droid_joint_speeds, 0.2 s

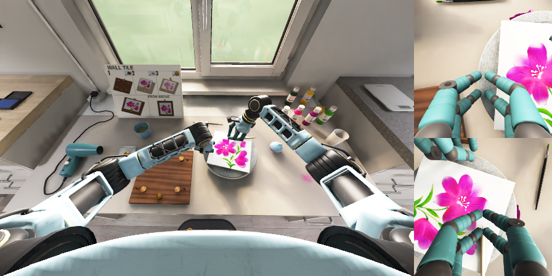R joints 46 27 -49 73 67 -84 25, 533 -132 78, -3 34 -94, 100 9 0, 0, tips 19 -7 130, 19 7 131, -19 6 131, -19 -7 130. L joints 42 16 -67 93 29 -84 144, 482 8 61, 33 -7 -94, -18 -98 1, 4, tips 19 10 131, 19 -10 131, -19 -10 131, -19 10 131. Torso joints 724. Base. Head 0 55. Camera 124 -1 653, 57 0 -82, 0 -100 0

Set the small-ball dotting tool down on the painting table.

[0.01, 0.15, 0.13, 0.13, 0.15, -0.11, -0.05, 0.82, 0.000, -0.059, 0.007, 0.000, 0.060, 0.008, 0.000, 0.061, 0.009, 0.000, -0.058, 0.008, 0.00, 0.00, 0.00, 0.00, 0.00, 0.00, 0.00, 0.97, 0.000, 0.000, 0.000, 0.000, 0.000, 0.000, 0.000, 0.000, 0.000, 0.000, 0.000, 0.000, 0.000, 0.000, 0.000, 0.00, 0.00, 0.00]
